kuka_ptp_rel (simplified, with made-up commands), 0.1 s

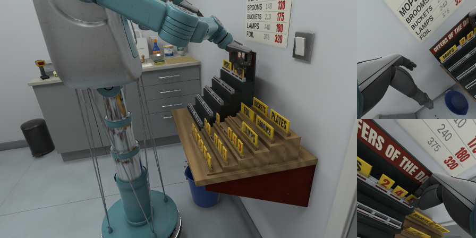R joints 58 26 -77 88 20 -71 76, 559 -119 235, 12 1 -99, 99 -13 11, 0, tips 15 36 125, 16 54 126, 6 44 66. L joints 48 46 -38 129 43 -101 53, 432 220 398, 0 0 -100, -100 0 0, 96, tips 15 12 123, 21 -106 124, 4 -106 125. Torso joints 542. Base. Camera 164 -1015 479, 11 90 -42, 98 -16 -9

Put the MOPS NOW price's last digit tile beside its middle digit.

R: PTP_REL {A1 0.08, A2 0.15, A3 0.08, A4 0.28, A5 0.12, A6 -0.18, A7 -0.06}
R: GRIP(2.0)
R: SET_thumb({thumb_x -0.1, thumb_y -2.1, thumb_z 0.1})
R: SET_index({index_x -0.5, index_y 2.8, index_z 0.5})
